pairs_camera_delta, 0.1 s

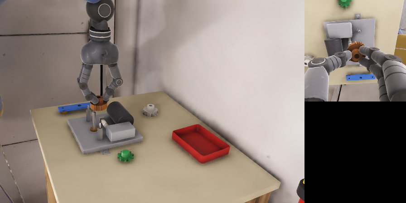R -164 -19 887, -8 90 43, -93 8 -35, 16, tips 0 -19 176, 15 18 177, -15 20 178. Camera 1371, 8 -90 -43

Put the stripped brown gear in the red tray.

position x=+50 y=+6 z=-2 rotation rx=-1.5 ry=+12.0 rz=+5.9 grip=-14 thumb thumb_x=+0 thumb_y=+13 thumb_z=-5 index index_x=+0 index_y=-9 index_z=-3 middle middle_x=+0 middle_y=-12 middle_z=-4
